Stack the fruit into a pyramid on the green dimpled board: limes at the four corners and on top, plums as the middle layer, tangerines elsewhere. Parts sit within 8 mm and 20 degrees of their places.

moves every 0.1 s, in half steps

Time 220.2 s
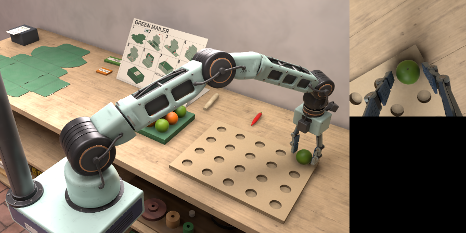C534 R611695484510599508563500423067e524600454

R501514499
hold
R500502500
R499500501500500500488
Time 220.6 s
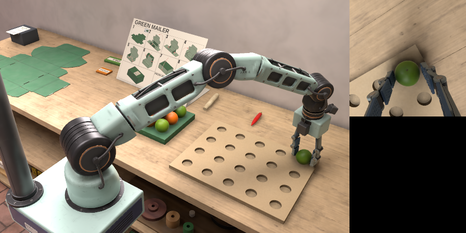C534 R611696484510599509563500423058e524600454

hold
R500500500
hold
hold
hold
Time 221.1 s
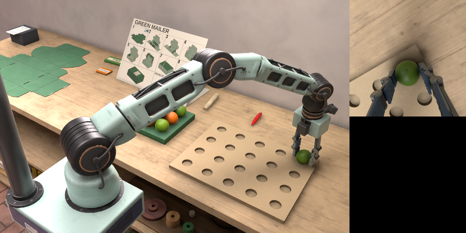C534 R611696484510599509563500423051e524600454

R500476500
R500450500
R499422501497496500500
R497406503497494500500
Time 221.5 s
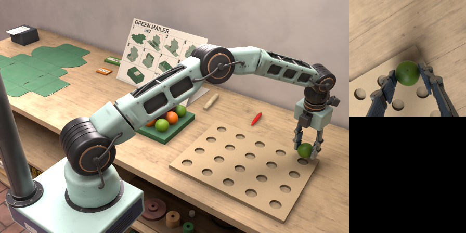C534 R611687484510599508564500423051e522596453

R489394506499486501500
R480392509499478501500
R467400518497472500500
R450414527497468500500e461448510
